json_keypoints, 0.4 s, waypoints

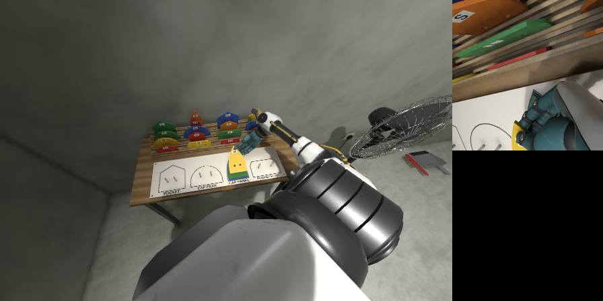R 389 -369 86, 7 96 -25, 32 -26 -91, 0, tips 16 42 124, 20 56 126, 4 54 125, -12 51 121, -28 51 109. Base. Head -37 55. Camera 50 -50 727, 46 -34 -82, -60 -80 0
{"arm": {"points": [380.5, -484.5, 116.6, 386.2, -366.1, 95.3, 392.6, -371.3, 77.1], "thumb": [15.7, 41.8, 123.9], "index": [20.3, 56.2, 125.7], "middle": [4.1, 53.6, 124.9], "ring": [-12.3, 51.1, 120.9], "little": [-27.5, 51.1, 109.2]}, "base": [0.0, 0.0, 0.000], "head": [-0.645, 0.953]}

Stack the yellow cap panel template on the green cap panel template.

{"arm": {"points": [380.7, -485.6, 112.1, 386.0, -366.8, 93.2, 393.2, -371.7, 75.2], "thumb": [16.9, 80.8, 100.0], "index": [19.4, 29.1, 111.7], "middle": [4.8, 43.4, 119.8], "ring": [-11.3, 47.7, 119.4], "little": [-27.5, 51.0, 109.2]}, "base": [0.1, 0.0, 0.000]}
